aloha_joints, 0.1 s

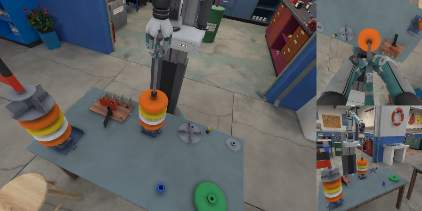R joints -11 -1 123 0 58 133, 450 77 586, 0 0 -100, -54 -84 0, 9, tips 0 -12 145, 11 -4 145, 8 10 145, -7 10 145, -12 -4 145. Torso joints 842. Base. Camera 1009 274 913, -65 -19 -74, -37 93 8
[-0.192, -0.011, 2.150, -0.001, 1.004, 2.329, 0.05, 0.000, -0.012, 0.145, 0.011, -0.004, 0.145, 0.008, 0.010, 0.145, -0.007, 0.010, 0.145, -0.012, -0.004, 0.145, 0.842, 0.000, 0.000, 0.000]

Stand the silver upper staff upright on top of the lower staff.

[-0.192, -0.004, 2.148, -0.001, 0.999, 2.329, 0.26, -0.001, 0.022, 0.116, -0.027, 0.007, 0.109, -0.019, -0.026, 0.097, 0.019, -0.026, 0.097, 0.029, 0.010, 0.101, 0.842, 0.000, 0.000, 0.000]
